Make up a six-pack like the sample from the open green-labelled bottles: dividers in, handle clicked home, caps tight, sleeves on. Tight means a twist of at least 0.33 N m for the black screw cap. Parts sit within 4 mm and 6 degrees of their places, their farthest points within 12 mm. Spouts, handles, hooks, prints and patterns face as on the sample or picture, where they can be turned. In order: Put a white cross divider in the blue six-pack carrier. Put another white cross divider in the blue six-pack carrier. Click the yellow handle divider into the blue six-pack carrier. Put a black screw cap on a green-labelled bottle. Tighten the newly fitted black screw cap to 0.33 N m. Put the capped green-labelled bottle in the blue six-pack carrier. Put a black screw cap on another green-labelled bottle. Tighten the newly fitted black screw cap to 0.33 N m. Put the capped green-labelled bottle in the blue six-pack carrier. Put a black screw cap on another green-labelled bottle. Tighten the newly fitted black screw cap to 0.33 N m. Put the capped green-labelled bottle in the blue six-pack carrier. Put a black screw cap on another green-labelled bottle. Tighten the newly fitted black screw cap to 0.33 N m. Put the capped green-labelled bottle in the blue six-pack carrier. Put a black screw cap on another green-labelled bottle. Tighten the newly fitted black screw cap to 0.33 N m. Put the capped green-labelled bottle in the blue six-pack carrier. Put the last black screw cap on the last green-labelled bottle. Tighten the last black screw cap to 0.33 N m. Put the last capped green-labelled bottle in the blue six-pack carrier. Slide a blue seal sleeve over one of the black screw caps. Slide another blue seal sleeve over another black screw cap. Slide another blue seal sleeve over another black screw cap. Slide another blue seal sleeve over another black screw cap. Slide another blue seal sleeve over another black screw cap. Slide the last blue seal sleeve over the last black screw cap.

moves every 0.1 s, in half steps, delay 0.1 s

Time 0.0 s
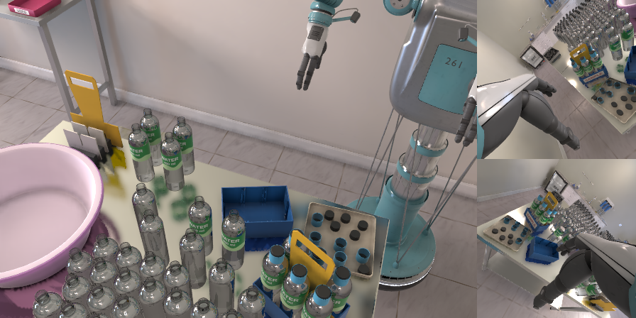C545 R555666496500600500456500410096t515488623i521606624m504606625e579576576 L628647422500600500544500590096t515512623i521394624m504394625e708614423

hold
B501498500
B504492499
B507484498
B511476497
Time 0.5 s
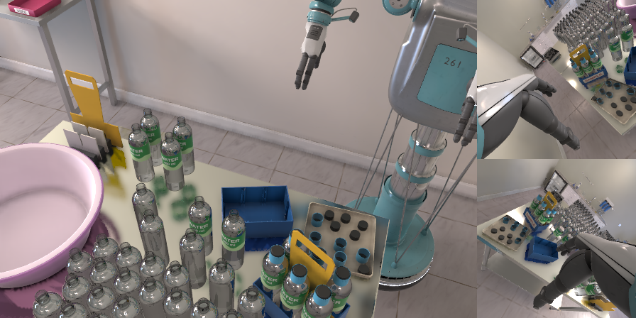C545 R552666497499600500456500410096t515488623i521606624m504606625e575576576 L625647422500600500544500590096t515512623i521394624m504394625e704614423

B514468496
B517461495
B520455495
B523450494
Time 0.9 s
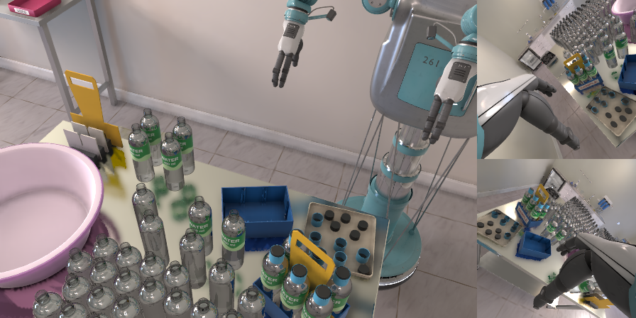C545 R533666500499600500455500411096t515488623i521606624m504606625e558576578 L605647424500600500546500589096t515512623i521394624m504394625e684614424

B524446494
B525442493
B527439493
B528438493
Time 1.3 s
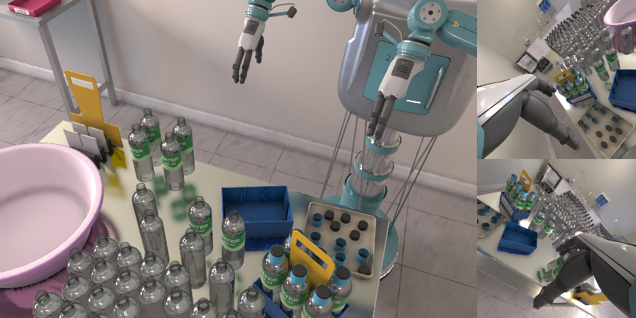C545 R505666504500600500453500412096t515488623i521606624m504606625e531576582 L575647427500600500547500588096t515512623i521394624m504394625e654614425

B528438493
B527438492
B526440492
B525442493
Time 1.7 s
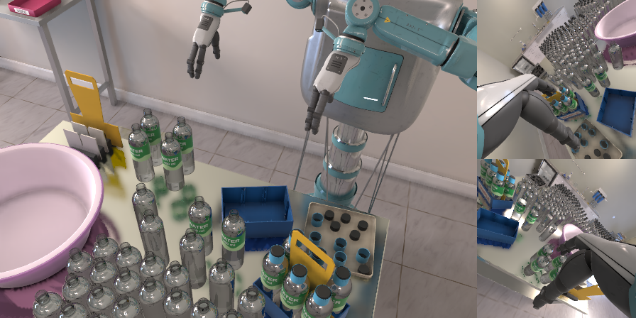C545 R474666509500600500451500413096t515488623i521606624m504606625e502576587 L542647431500600500550500587096t515512623i521394624m504394625e622614427

B524446494
B522451494
B520456495
B517462496
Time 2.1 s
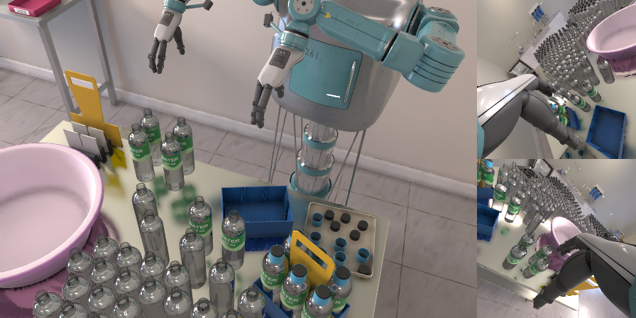C545 R449667514500600500449500414096t515488623i521606624m504606625e479576591 L516647434501600500551500586096t515512623i521394624m504394625e595614429

B514469496
B510477497
B507485498
B504492499
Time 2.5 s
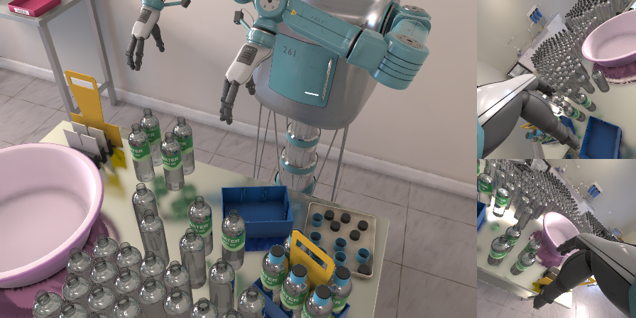C545 R436667517500600500448500414096t515488623i521606624m504606625e468576594 L503647436501600500552500586096t515512623i521394624m504394625e583614430

hold
hold
hold
hold
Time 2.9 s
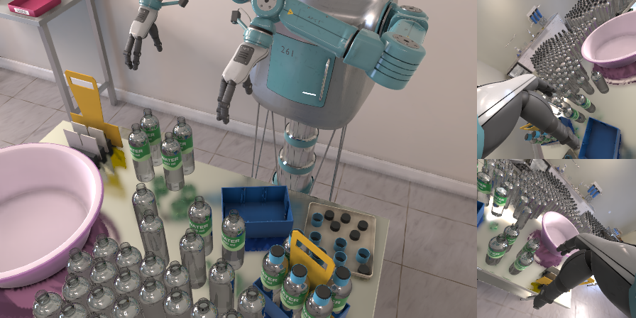C545 R437666517500600500448500414096t515488623i521606624m504606625e467576594 L503647436500600500552500585096t515512623i521394624m504394625e582614430

hold
hold
R498500499501498503500
R490500496501496506500e487514509
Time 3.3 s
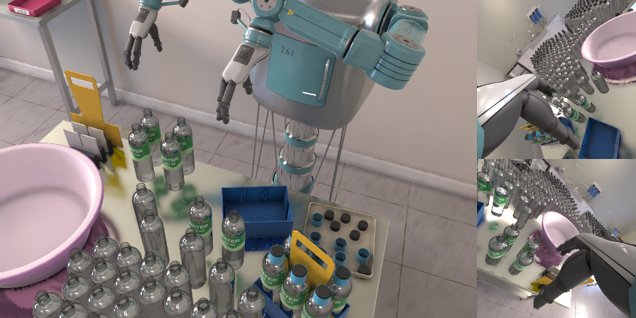C545 R436666517499600500449500414096t515488623i521606624m504606625e467576594 L502647436500600500552500585096t515512623i521394624m504394625e582614430

R480502494502492508500e477532518
R468502491503488514500e466546523
R458502488505488518500e459560524
R451500483505488522500e453574522
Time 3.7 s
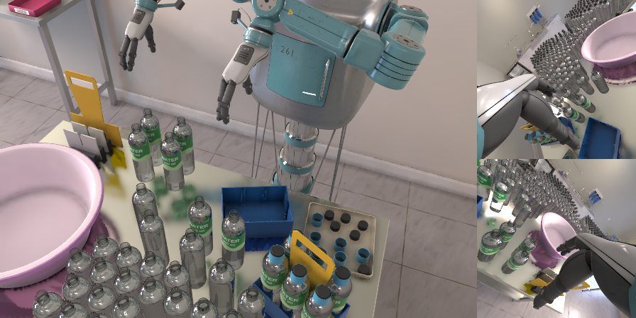C545 R430667515490599502455497411096t515488623i521606624m504606625e460586598 L502647437500600500552500585096t515512623i521394624m504394625e582614430

R445500479506488525500e449586520
R439498477506488528500e449594513
R437496476506492528500e450600504
R440494476506496528500e455600493
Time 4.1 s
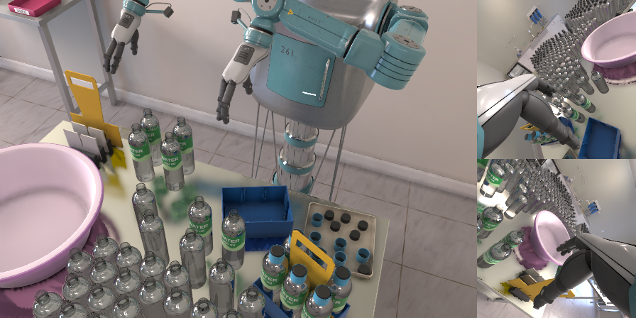C545 R416666510471596505463494407096t515488623i521606624m504606625e450605601 L502647436500600500552500585096t515512623i521394624m504394625e582614430

R444494476507500523500e459598483
R452494479506502520500e466590479
R460496481506502516500
R471498486504502512500
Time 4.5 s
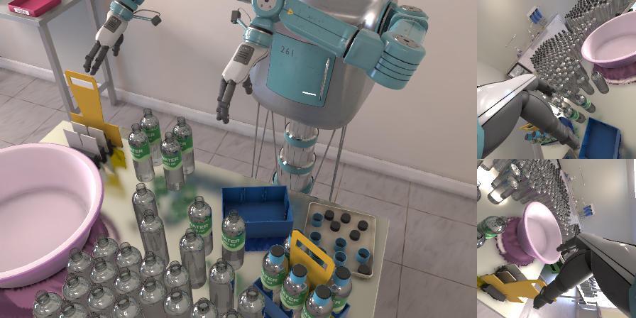C545 R405665506458590509464493407096t515488623i521606624m504606625e442624596 L502647436500600500552500585096t515512623i521394624m504394625e582614430

R479500489505504508500
R488500492
R495500497501502503500
hold
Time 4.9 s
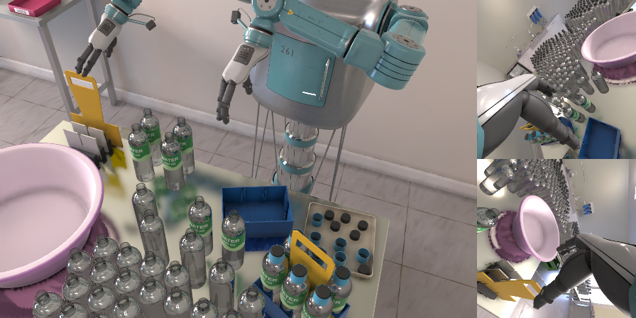C545 R402665505455588512462493408096t515488623i521606624m504606625e440631593 L502647436500600500552500585096t515512623i521394624m504394625e582614430

hold
hold
R499512497t500501500i500499500m500499500 L493510503498510499500t500499500i500501500m500501500
R497528493500498500500t500506501i500494501m500493500 L487520506497520501500t500494501i500506501m500507500
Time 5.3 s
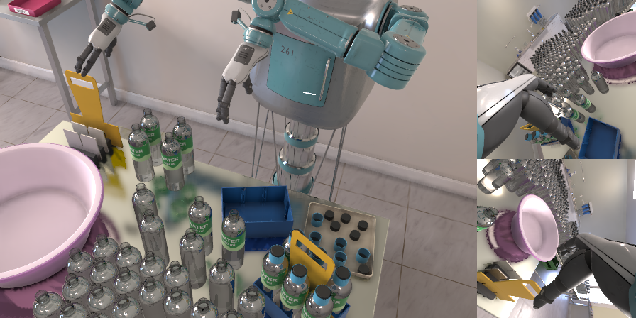C545 R402665504454588512462493408096t515488623i521605624m504606625e440631593 L502647437501600500554500584096t515512623i521395624m504394625e582614430

R492552490502498501500t500512501i500489501m500488500 L481530507497530501500t500489501i500511501m500512500
R489572484502498501500t500515501i500486501m500488500 L479536508496536500500t500485501i500514501m500512500
R485588479502498501500t500513500i500488500m500488500 L479538508494538501500t500487500i500512500m500512500
R483598478502496501500t500512500i500489500m500488500 L477538509494538501500t500488500i500511500m500512500
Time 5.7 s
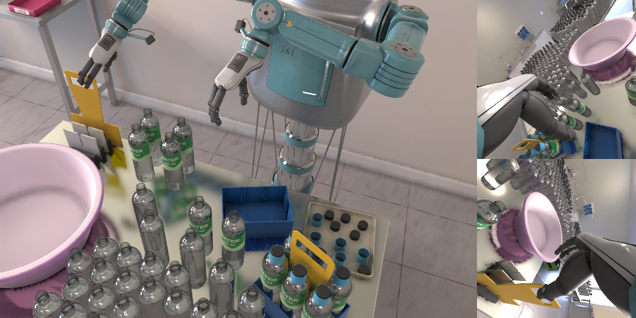C545 R400679501453588512464493407072t515504624i521590626m504592625e439638590 L498654438500600496573502568072t515496625i521410626m504408625e583619429

R483602478t500513500i500489500m500488500 L477538509496538502500t500488500i500511500m500512500
R485600479502498501500t500513500i500489500m500488500 L477538509497538501500t500487500i500511500m500512500
R485602479503496502500t500511500i500488500m500488500 L477538509496538500500t500489500i500512500m500512500
R483600478503496502500t500509500i500488500m500488500 L477538509494538501500t500491500i500512500m500512500
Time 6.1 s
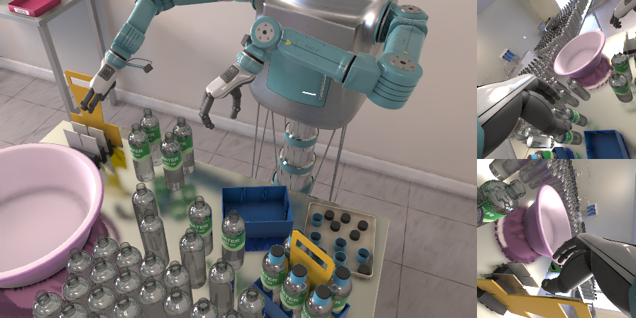C545 R396701497453587513466495406042t515519624i521576626m504576625e440652584 L493662440498600493589504545042t515482624i521424626m504424625e583625428

R485592479t500509500i500487500m500488500 L476538511494540501500t500491500i500512500m500512500
R489580481502498501500t500510500i500494500m500490500 L477538509494538501500t500491500i500506500m500505500e497520501
R491558487t500503500i500494500m500494500 L477538509497538501500t500496500i500504500m500505500e497518501
R495536492t500504500m500497500e503516488 L477538509497538501500t500496500
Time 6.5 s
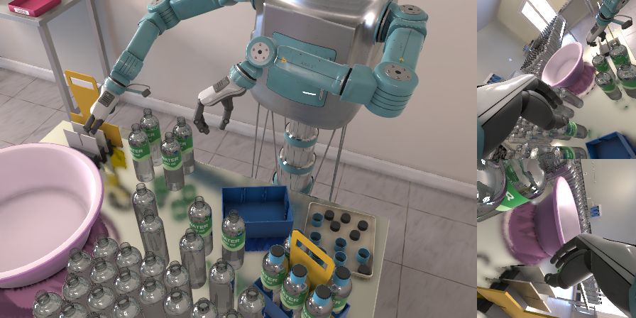C545 R393718493452587513467496406020t515529625i521564626m504563626e443663578 L488671442496599491598506518023t515472625i521435626m504434625e583630428

R498518496500498500500t500503499i500496499m500498499 L477538509494538501500t500494498i500506498m500503499
Rt501513496i500491497m500495498 L477538509494538501500t500498500i500501500m500501500
R500500500500500500500t500501500i500499500m500499500 L477540509494540501500i500499500
Rt500506499i500497499m500498500 L479538508494540501500
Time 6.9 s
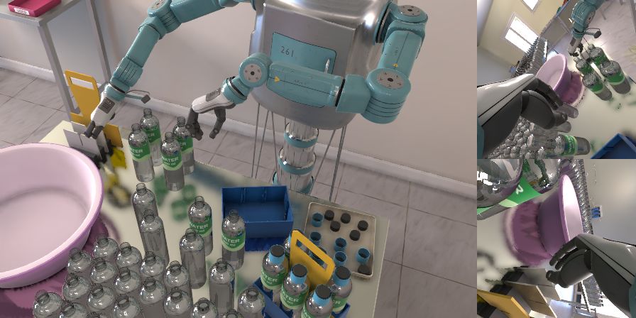C545 R393720492452587513468496405008t516536623i521557624m504560624e443664577 L483679444492599489599507489017t515470624i521437625m504436625e581636429

Rt499496502i500505501m500502501 L477538509496538500500
L477538509496538500500
L477538509494538501500
Rt500498500 L479536508494538501500
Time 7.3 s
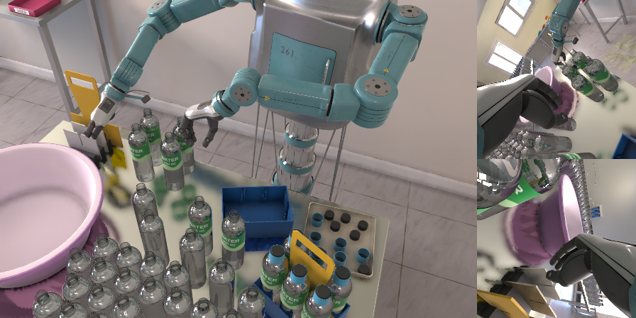C545 R393720492452587513468496405014t515533624i521562625m504561625e443664577 L478687446489599488592506462018t515470625i521436625m504436625e576641432

L481532507496534502500
L484526506497526501500
L492514502497514501500
hold
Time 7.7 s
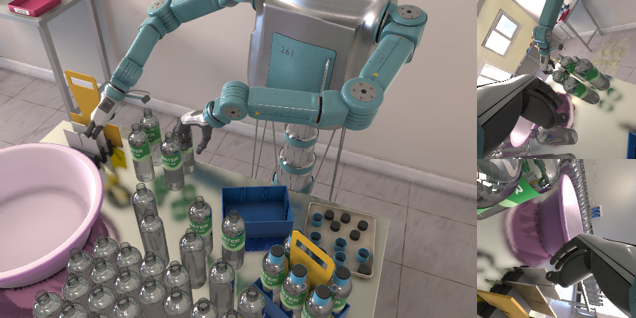C545 R393720492452587513468496405015t515532624i521562625m504561625e443664577 L475692447486598489583505445018t515470625i521436625m504436625e571645436

hold
hold
hold
R497506501
R492514502
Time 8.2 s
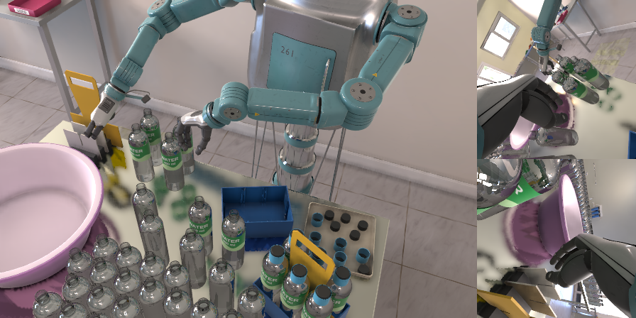C545 R393720492452587513468496405015t515532624i521562625m504561625e443664577 L475692447486598488583505445018t515470625i521436625m504436625e571645435

R487522501
R485524502
R483526504
R486524503
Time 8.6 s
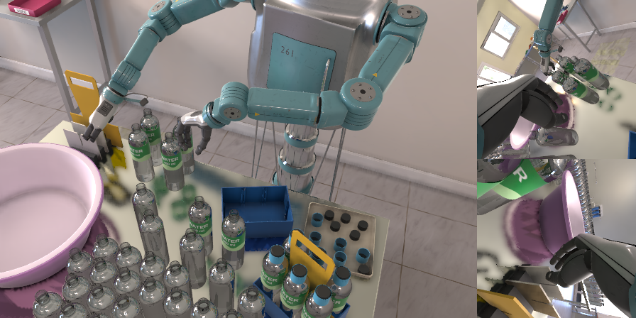C545 R390725493452587513468496405015t515532624i521562625m504561625e443666576 L475692447486598488583505445018t515470625i521436625m504436625e571645435

R489520502
R492516502
R496510502
hold
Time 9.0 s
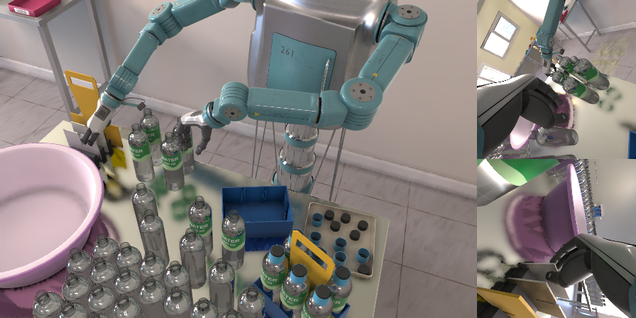C545 R388729493452587513468496405015t515532624i521562625m504561625e444667575 L475692447486598488583505445018t515470625i521436625m504436625e571645435

hold
Rt500503500i500498500m500497500
Rt500505500i500496500m500495500
Ri500496500m500495500
Rt500504500i500496500m500495500
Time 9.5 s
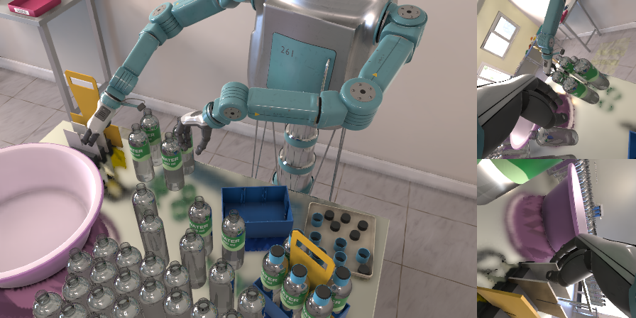C545 R388729493452587513468496405009t515535624i521559625m504558625e444667575 L475692447486598488583505445018t515470625i521436625m504436625e571645435

Rt500504500i500495500m500495500
Rt500504500i500495500m500495500
Rt500504500i500495500m500496500
Rt500503499i500498499m500498499
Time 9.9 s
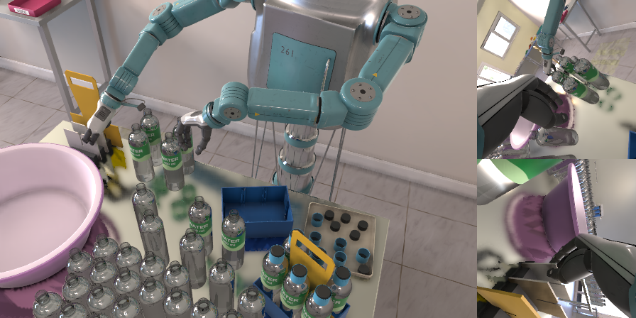C545 R388729493452587513468496405001t515538625i521554626m504553626e444667575 L475692447486598488583505445018t515470625i521436625m504436625e571645435

Rt501510496i499495497m500497497
Rt502517494i499492496m500495497
Rt502518493i499490496m501494497
Rm501493497
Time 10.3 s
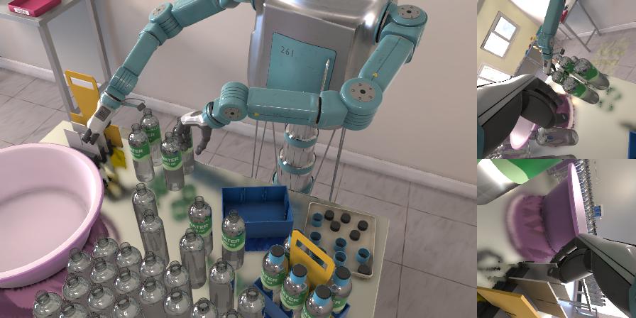C545 R388729493452587513468496405000t515540624i521553625m504553625e444667575 L475692447486598488583505445018t515470625i521436625m504436625e571645435

Ri499489496
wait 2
R500490500
R500476500
R498452499
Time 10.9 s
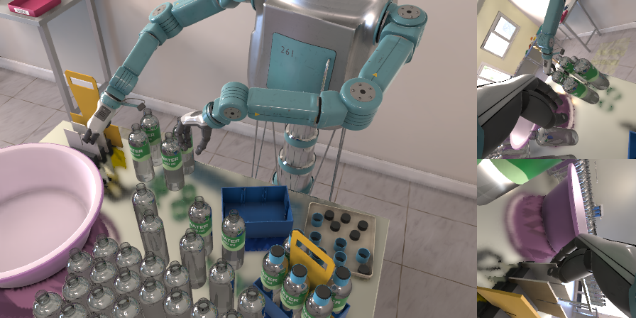C545 R388727493452587513468496405000t515540624i520553625m505553625e443666575 L475692447486598488583505445018t515470625i521436625m504436625e571645435

R503432499
R515414498500492500500
R533404497500484500500
R554406494500474500500
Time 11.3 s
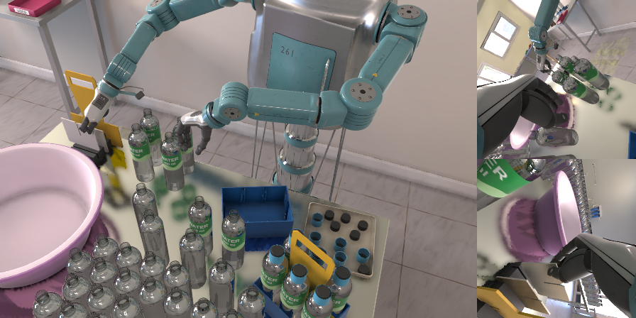C545 R390712493451587511472496404000t515540624i520553625m505553625e440657580 L475692447486598488583505445018t515470625i521436625m504436625e571645435

R569414492500466500500
R577420490500462500500
R579422491500460500500
R583426489500460500500
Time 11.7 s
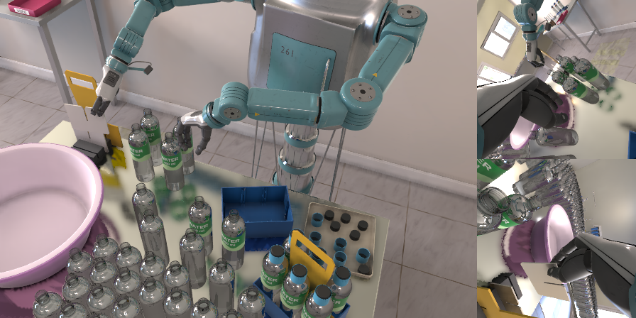C545 R405694491449586499496496400000t515540624i520553625m505553625e439644587 L475692447486598488583505445018t515470625i521436625m504436625e571645435

R584428487501460498500
R588434485501462498500
R592440483500462500500
R596446480498462499500
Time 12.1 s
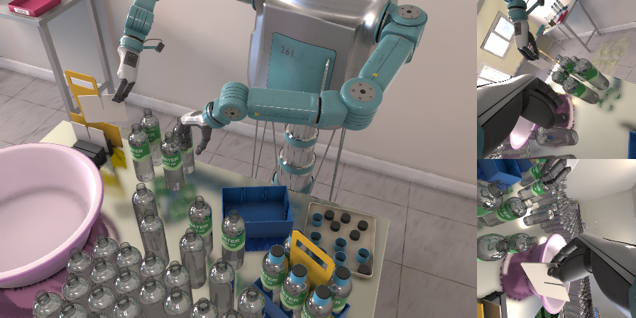C545 R423680488452586485524497403000t515540624i520553625m505553625e439638589 L475692447486598488583505445018t515470625i521436625m504436625e571645435

R597452479499462497500
R598458477501462498500
R600466476500464500500
R601480472500464500500 L500500500
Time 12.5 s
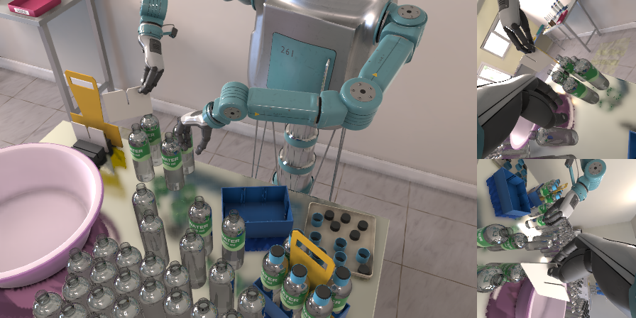C545 R444670483458586473549497413000t515540624i520553625m505553625e437643583 L475692447486598488583505445018t515470625i521436625m504436625e571645435

R601498467501462498500
R595524463501462498500
R586548462498466499500
R570570461498470499500
